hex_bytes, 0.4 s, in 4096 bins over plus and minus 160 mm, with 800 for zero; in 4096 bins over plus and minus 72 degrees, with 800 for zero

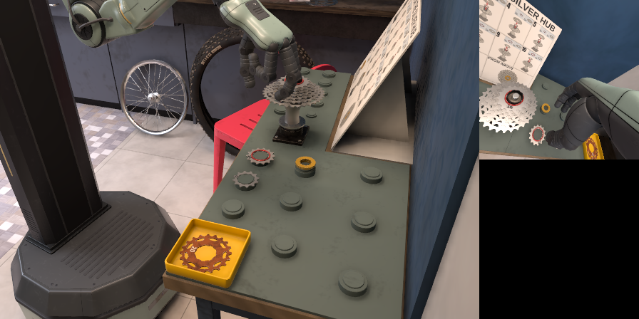R 42 361 763, -3 100 -1, 80 2 -60, 54, tips 19 19 149, 31 93 150, 8 92 150, -13 48 80. Camera 530, -1 57 82, 100 3 0

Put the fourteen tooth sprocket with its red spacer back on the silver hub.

7A681AC017FB8027F1887800800800800800800800800800800800800
